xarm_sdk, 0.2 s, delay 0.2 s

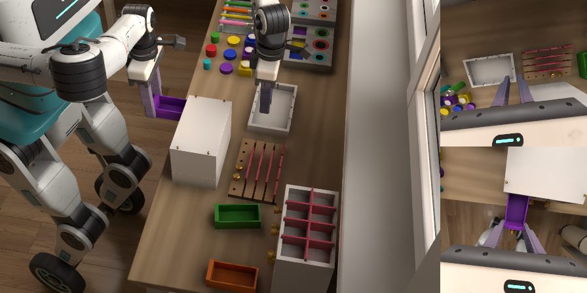R 297 50 114, 4 1 -100, 25 -97 0, 49. L 545 180 109, 0 0 -100, 25 -97 0, 22. Base. Camera 871 -745 1090, -28 58 -76, 90 44 0
right.set_servo_cartesian([297.1, 49.6, 113.8, -180.0, -2.6, 14.2])
right.set_gripper_position(328)
left.set_servo_cartesian([545.4, 180.1, 108.8, 179.7, -0.1, 14.2])
left.set_gripper_position(143)
base.move(0.0, 0.0, 0.0)

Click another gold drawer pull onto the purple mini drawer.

right.set_servo_cartesian([342.6, 60.9, 113.3, -180.0, -2.8, 14.2])
right.set_gripper_position(261)
left.set_servo_cartesian([545.4, 179.9, 108.8, 179.7, -0.1, 14.2])
base.move(-0.2, 0.0, 0.0)
